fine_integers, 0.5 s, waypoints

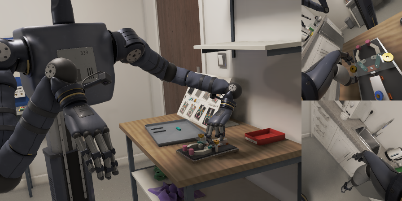R 469 -133 262, 0 0 -100, 100 0 0, 96, tips 15 -12 123, 21 106 124, 4 106 125, -13 107 122, -28 104 102. L 210 530 70, 1 0 -100, 0 100 0, 46, tips 15 -16 125, 24 -77 125, 6 -77 125, -10 -41 66, -22 -39 59. Base. Camera 1059 -403 524, -79 57 -20, 60 80 -9
46908,-13303,26238,22209,22212,1,9600,1495,-1194,12310,2112,10563,12425,395,10617,12531,-1254,10667,12163,-2815,10435,10224,20973,52982,6955,75,31331,-19,4554,1460,-1632,12452,2388,-7675,12534,642,-7695,12549,-1018,-4064,6632,-2174,-3887,5936,0,0,0

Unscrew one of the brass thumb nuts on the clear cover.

46922,-13347,26219,22215,22216,-3,9600,1493,-1193,12310,2112,10562,12425,393,10616,12531,-1256,10666,12164,-2816,10434,10224,20944,53095,6796,12875,28606,31,3052,1467,-2463,12457,2388,-6855,12535,641,-6824,12550,-1021,-4071,6638,-2147,-3880,5934,10,9,1
